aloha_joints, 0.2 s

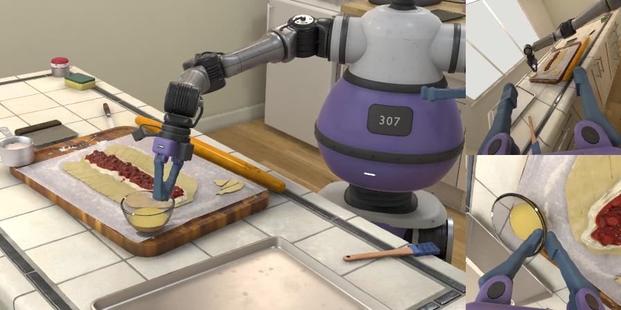R joints 75 44 -62 58 -119 79 118, 686 -462 87, 36 -12 -93, -88 28 -38, 3. L joints 34 33 -16 122 103 -61 134, 425 79 283, 13 -99 -7, -95 -10 -29, 100. Torso joints 272. Camera 2016 -8 797, -89 -20 -40, -23 97 2
[0.598, 0.571, -0.276, 2.132, 1.798, -1.061, 2.335, 1.00, 1.311, 0.760, -1.084, 1.010, -2.079, 1.383, 2.066, 0.03, 0.272]

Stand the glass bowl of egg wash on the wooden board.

[0.598, 0.570, -0.276, 2.132, 1.798, -1.061, 2.335, 1.00, 1.304, 0.758, -1.085, 1.008, -2.081, 1.376, 2.068, 0.27, 0.272]
